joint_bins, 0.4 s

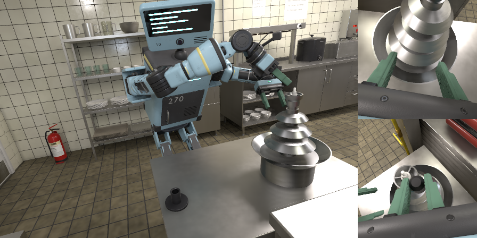R joints 126 -2 -68 62 -102 66 8, 637 153 412, 42 60 -68, 82 -57 0, 23. L joints 84 62 -42 132 -121 78 40, 521 251 276, 67 -23 -71, -33 -94 0, 65. Torso joints 378. Base. Camera 1120 -456 568, -87 35 -35, 41 91 -10

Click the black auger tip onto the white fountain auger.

130 102 123 99 122 120 130 0 128 128 128 128 128 128 128 150 128 128 128 128
